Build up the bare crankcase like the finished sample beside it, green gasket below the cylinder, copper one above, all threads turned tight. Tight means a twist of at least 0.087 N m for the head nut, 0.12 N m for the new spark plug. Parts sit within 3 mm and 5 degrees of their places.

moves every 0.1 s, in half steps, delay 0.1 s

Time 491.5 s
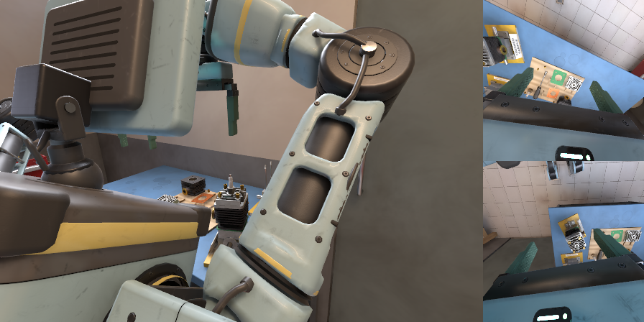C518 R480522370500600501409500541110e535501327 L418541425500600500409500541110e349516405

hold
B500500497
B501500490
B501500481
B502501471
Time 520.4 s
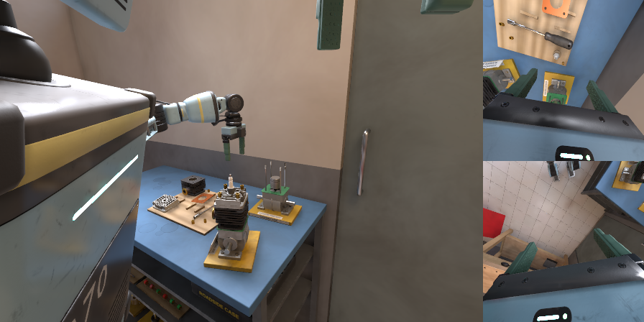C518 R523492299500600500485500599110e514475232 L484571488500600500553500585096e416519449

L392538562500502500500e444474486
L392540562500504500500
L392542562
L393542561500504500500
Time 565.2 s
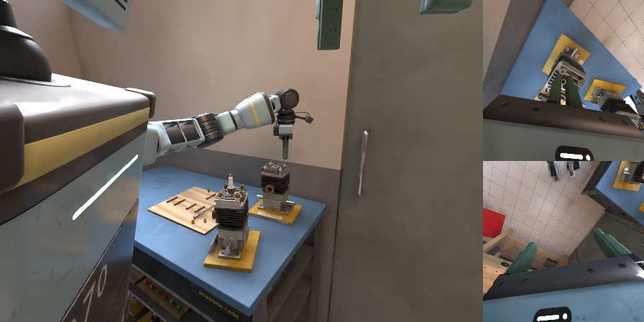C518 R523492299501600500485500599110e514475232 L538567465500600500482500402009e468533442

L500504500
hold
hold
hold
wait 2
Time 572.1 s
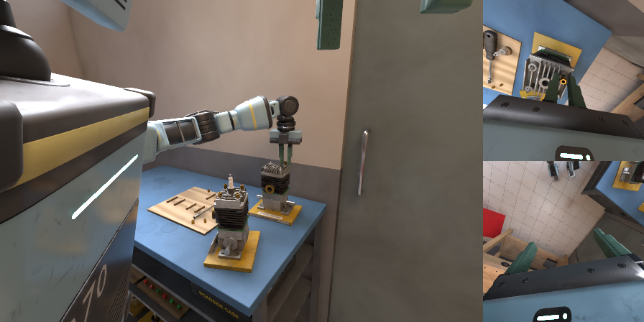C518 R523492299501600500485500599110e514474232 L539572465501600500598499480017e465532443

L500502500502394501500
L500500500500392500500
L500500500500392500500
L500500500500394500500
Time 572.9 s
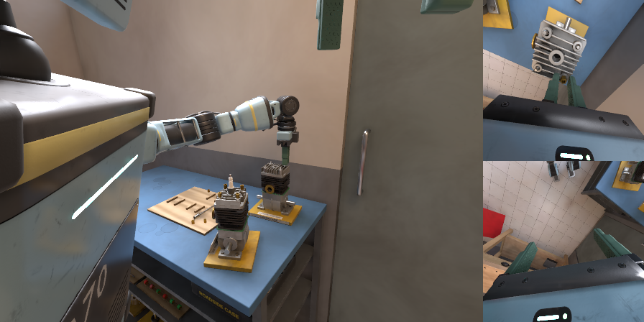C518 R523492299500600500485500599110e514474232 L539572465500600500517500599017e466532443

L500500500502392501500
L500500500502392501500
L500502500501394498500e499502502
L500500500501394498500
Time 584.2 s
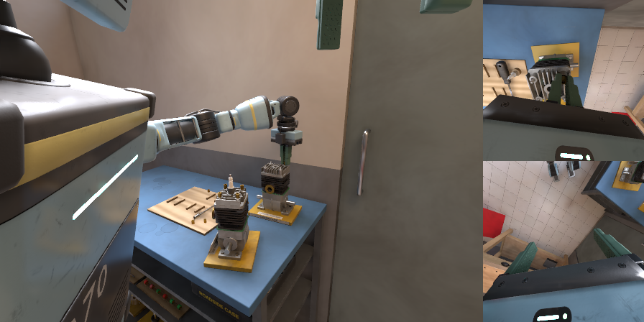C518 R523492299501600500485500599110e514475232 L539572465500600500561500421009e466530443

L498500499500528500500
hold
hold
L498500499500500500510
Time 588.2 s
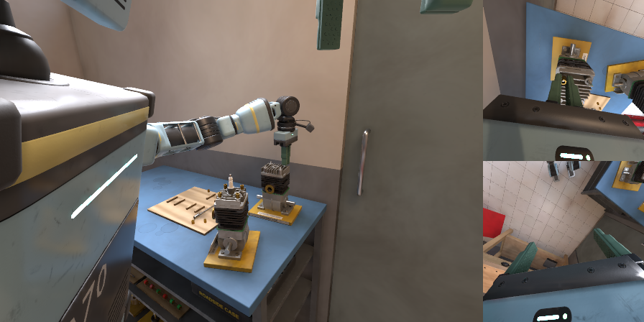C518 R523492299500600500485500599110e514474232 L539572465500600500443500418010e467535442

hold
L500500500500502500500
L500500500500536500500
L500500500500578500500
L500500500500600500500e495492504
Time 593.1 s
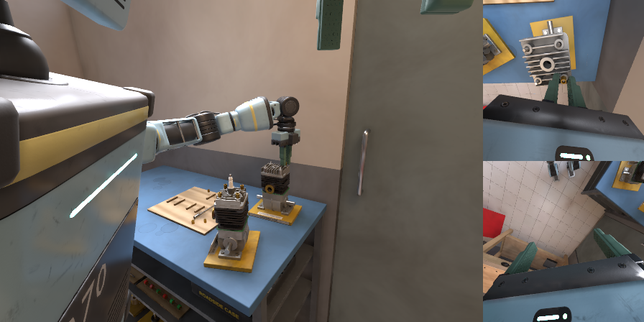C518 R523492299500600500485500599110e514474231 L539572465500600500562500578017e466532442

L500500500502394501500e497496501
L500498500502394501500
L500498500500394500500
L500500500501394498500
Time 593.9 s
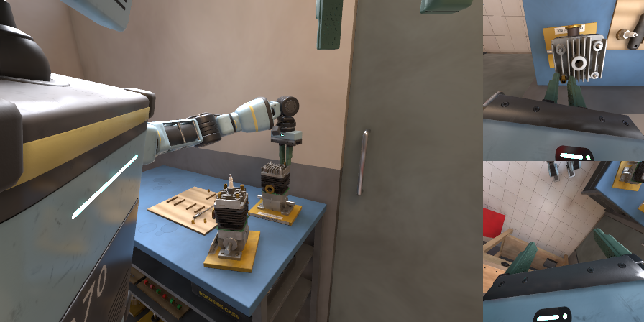C518 R523492299501600500485500599110e514474232 L539572465500600500419500559017e467534442

L500500500502394501500e498500499
L500500500502394501500
L500500500501392498500
L500502500501392498500
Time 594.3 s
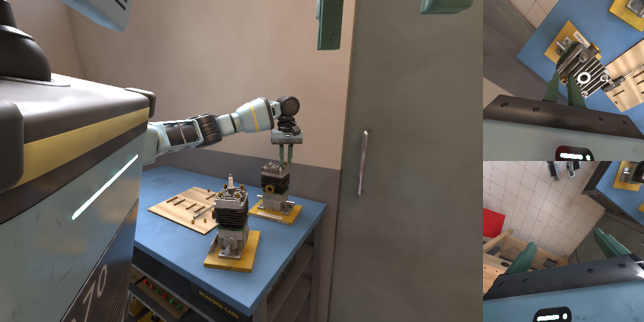C518 R523492299500600500485500599110e514475232 L539572465500600500401500483017e467535442

L500500500500394500500
L500500500500396500500e500500500
L500500500500430500500
L500498500500472500500
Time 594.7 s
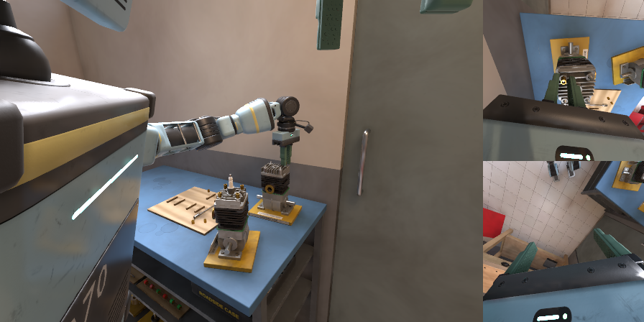C518 R523492299500600500485500599110e514475232 L539573465500600500436500423017e467535442

L500500500
L500500500500500500483
hold
L500502500
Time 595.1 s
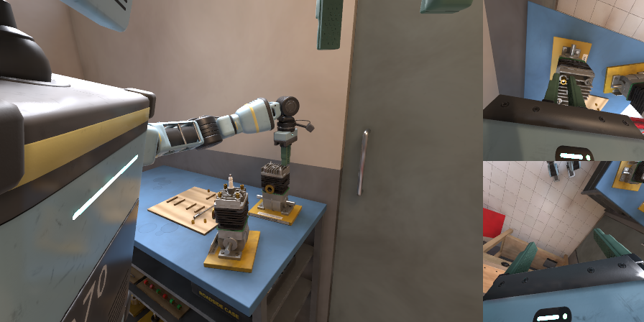C518 R523492299501600500485500599110e514475232 L539572465500600499446499416010e467535442

hold
L500502500500504500500
L500502500500538500500
L500502500500580500500
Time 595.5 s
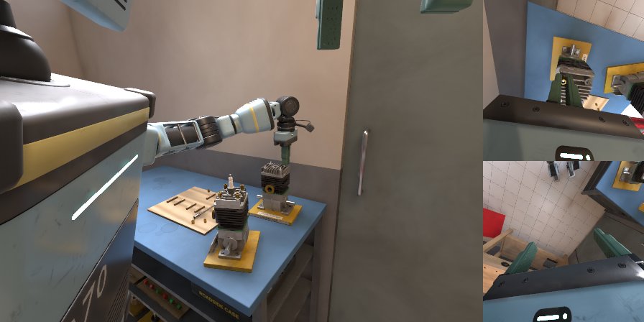C518 R523492299501600500485500599110e514475232 L539572465500600500442500419009e467535442

L500502500500602500500
L499502502500608500500
L499502502500608500500
L501502503500608500500e499490502
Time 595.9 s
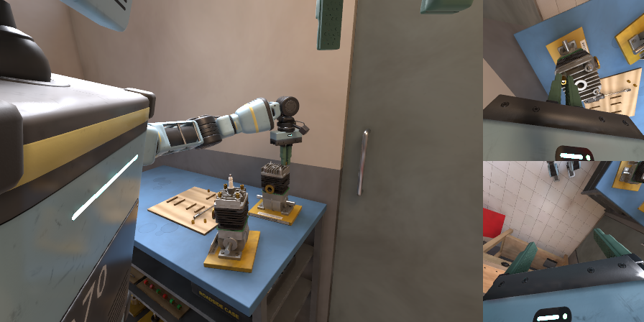C518 R523492299500600500485500599110e514475232 L538572465500600500402500481009e466535442

L502502501499610502500
L502502501499608502500
L502502501500608500500
L502502501500610500500
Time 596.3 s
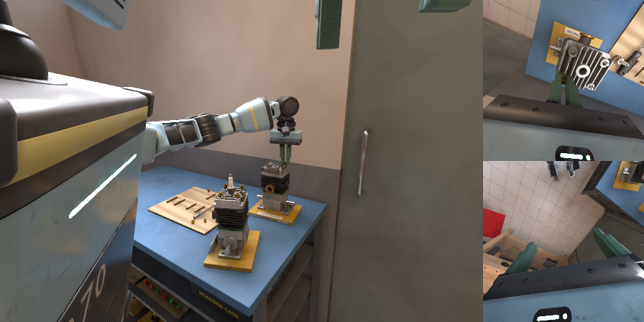C518 R523492299501600500485500599110e514474232 L538572465500600500419500559009e466534442

L502502501500610500500
L502502501499608502500
L502500501499608502500e502490501
L503500499498608499500
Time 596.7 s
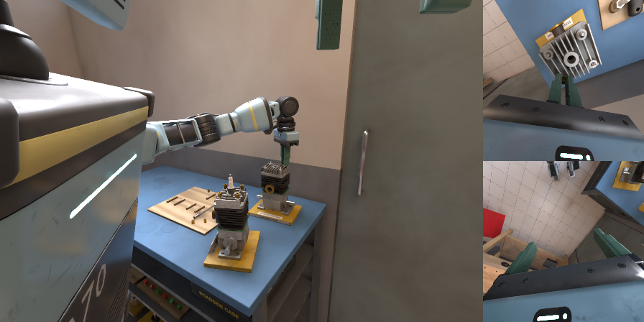C518 R523492299501600500485500599110e514474232 L538573465500600500488500599009e466533443

L503500499498608499500
L503500499500608500500
L503500499500586500500
L503500499498558499500
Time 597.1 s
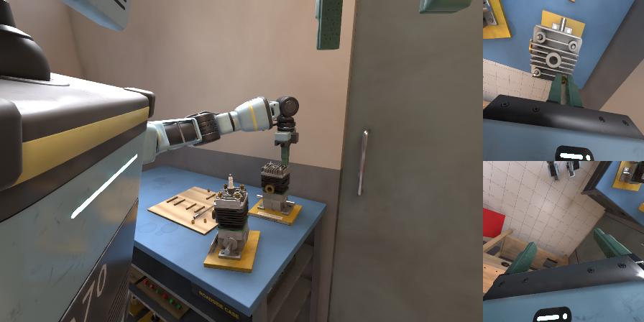C518 R523492299501600500485500599110e514474232 L538573465500600500562500578009e466532443

L503500499498544499500
L503500499500540500500
L503500499500532500500
L501500498500522500500
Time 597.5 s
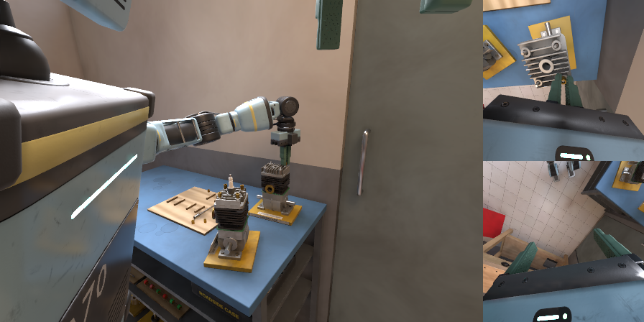C518 R523492299501600500485500599110e514474232 L538573465500600500584500554009e466532443

L501500498500516500500
L501500498500514500500
L501500498500512500500
L501500498498508499500
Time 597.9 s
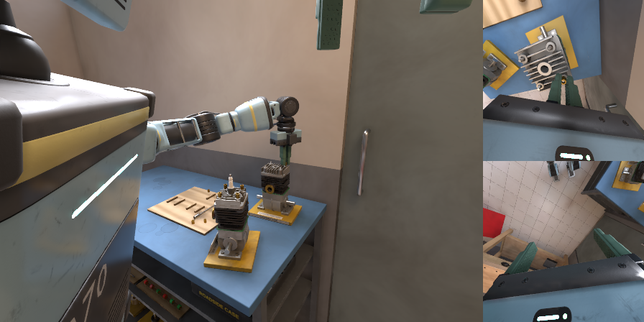C518 R523492299501600500485500599110e514474232 L538573465500600500590500543009e466532443

L501500498498506499500
L501500498500506500500
L501500498500506500500
L501500498500506500500
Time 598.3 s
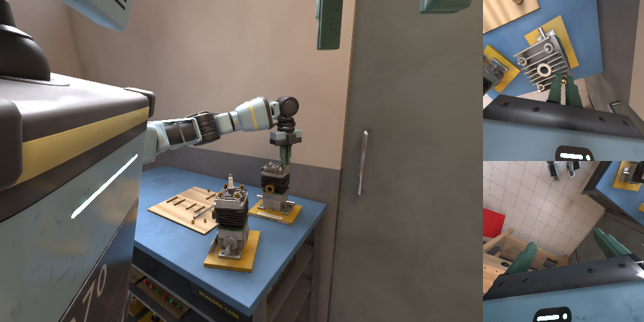C518 R523492299501600500485500599110e514474232 L538573465500600500592500539009e466532443

L501500498500506500500
L501500498500506500500
L501500498500506500500
L501500498500506500500e499492502
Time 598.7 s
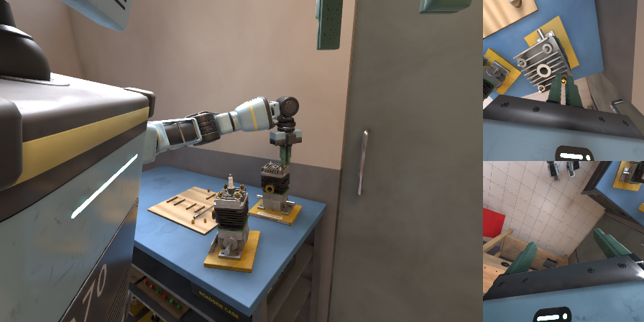C518 R523492299501600500485500599110e514474232 L538573465500600501594500535009e466532443

L501500498498506499500
L501500498498506499500
L501500498500506500500
L501500498500506500500
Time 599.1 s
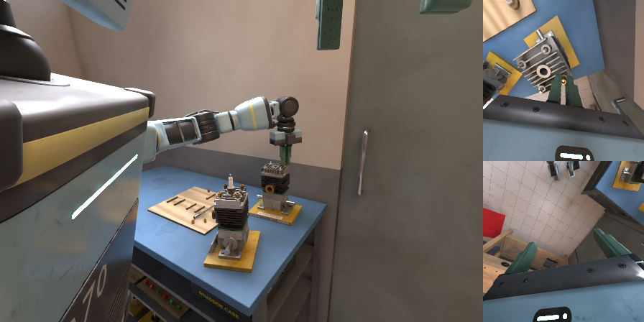C518 R523492299501600500485500599110e514474232 L538573465500600500595500531009e465531443

L501500498500506500500
L501500498500506500500
L501500498499506502500
L501500498499506502500
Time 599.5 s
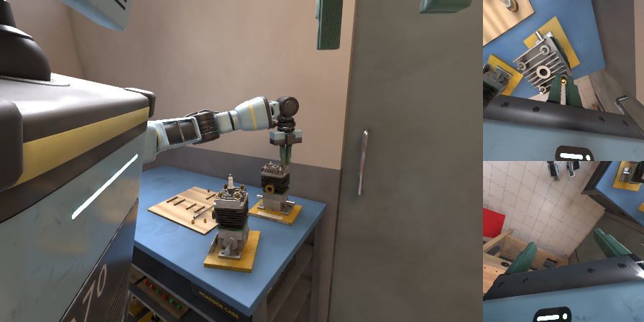C518 R523492299501600500485500599110e514474232 L538573465500600500596500527009e466531443

L501500498500506500500
L501500498500506500500
L501500498500506500500
L501500498498506499500
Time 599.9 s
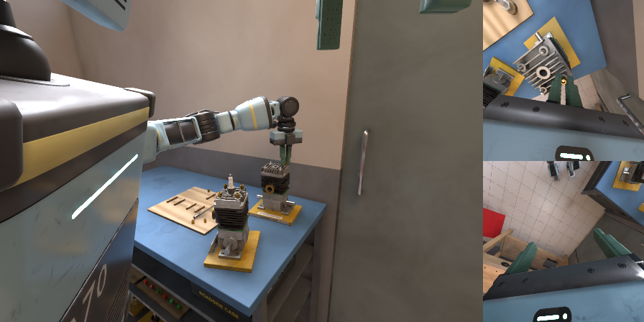C518 R523492299501600500485500599110e514474232 L538573465500600500597500524009e466531443

L501500498498506499500
L501500498500506500500
L501500498500508500500
L501500498500508500500
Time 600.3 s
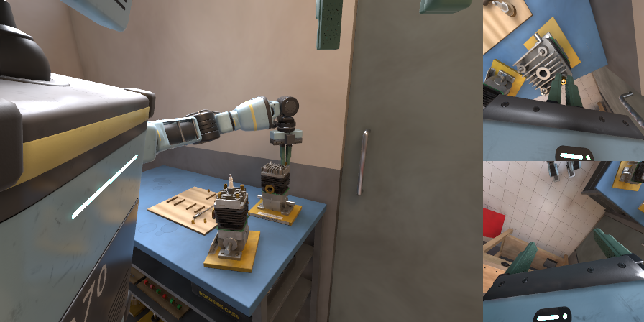C518 R523492299501600500485500599110e514474232 L538573465500600500598500520010e466531443

L501500498500506500500
L501500498500506500500
L501500498500506500500
L501500498500506500500
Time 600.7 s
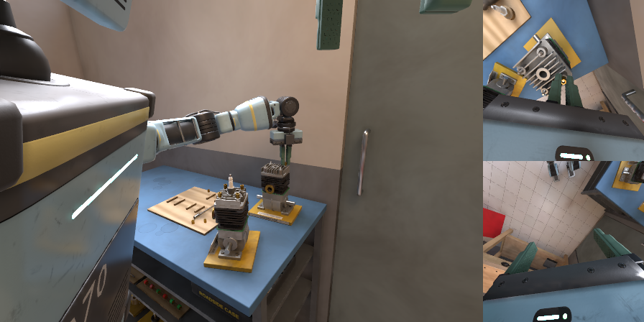C518 R523492299501600500485500599110e514474232 L538573465500600500599500516010e466531443

L501500498500510500500
L501500498500514500500
L501500498500510500500
hold
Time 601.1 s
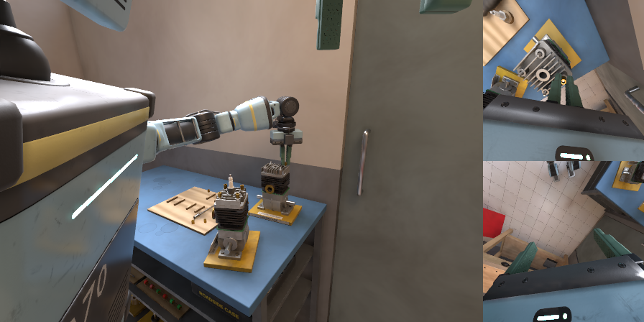C518 R523492299501600500485500599110e514474232 L538573465500600500600500509010e466531443

hold
L501500498498502499500
hold
hold
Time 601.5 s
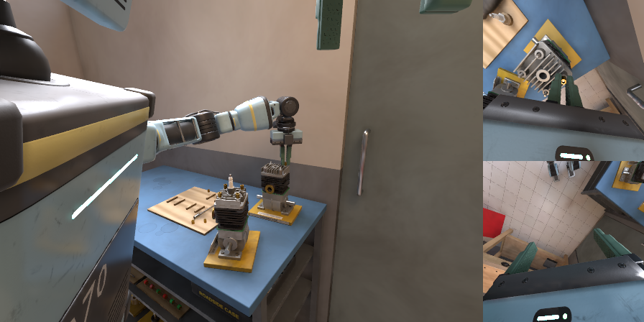C518 R523492299501600500485500599110e514474232 L538573465500600500600500508010e465531443

L501500498500500500512
hold
hold
hold
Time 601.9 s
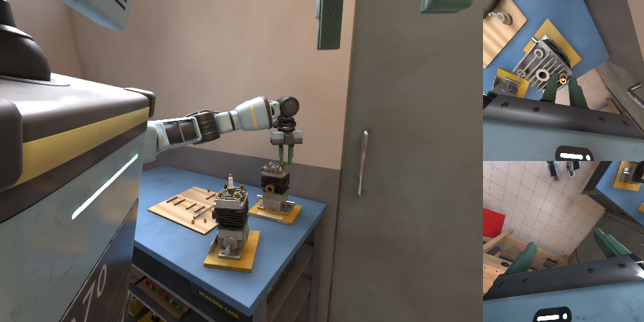C518 R523492299500600500485500599110e514474232 L539573465500600500600500507022e466531443

hold
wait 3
L497476501
L489452498500492500503
L460444489500466500500
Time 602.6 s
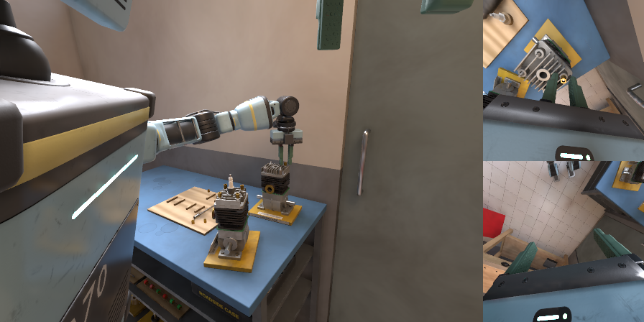C518 R523492299500600500485500599110e514474232 L538569465500600500600500508023e465529443

L426454480500438500500
L405478477500422500500
L397506475500414500500
L392526472499410502500
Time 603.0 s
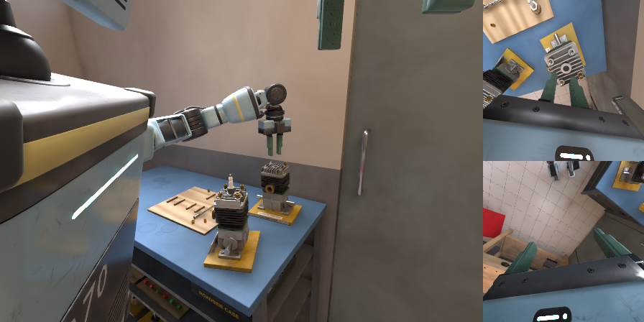C518 R523492299500600500485500599110e514474232 L522562460501600501585499553025e445529449

L388536470497406501500
L386542469498404499500
L386546469500406500500e378464492
L389552468499408502500
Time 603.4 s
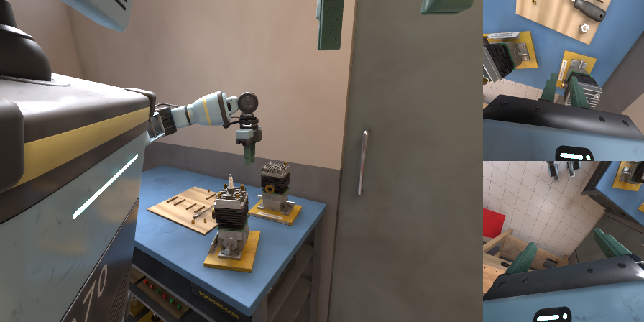C518 R523492299500600500485500599110e514475232 L498570454500600501531499595025e418522450

L393558470497408501500
L394564471498412499500
L400570472498416499500
L410578476500424500500e436474467
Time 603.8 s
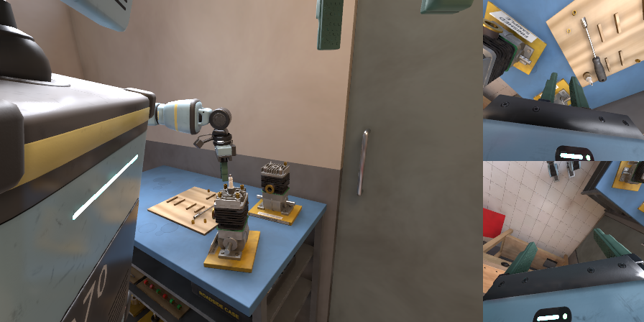C518 R523492299500600500485500599110e514475232 L475583447500600501464500593025e396514443

L423586481500436500500e456486477
L448586486500456500500e483496490
L473580494500478500500
L492566498
